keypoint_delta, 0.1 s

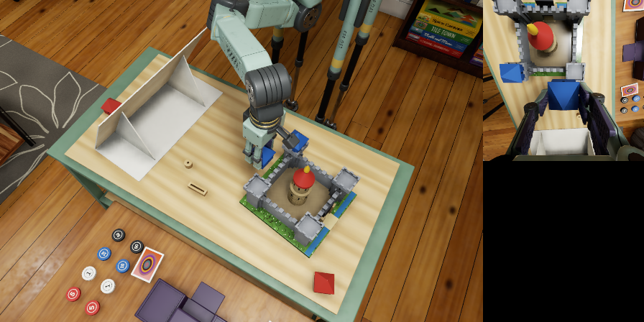R 46 749 432, 0 100 1, -65 1 -76, 48. Base. Camera 985, 0 88 48, 100 0 0

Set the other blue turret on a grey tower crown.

R495538471492501489507499505 B500500500
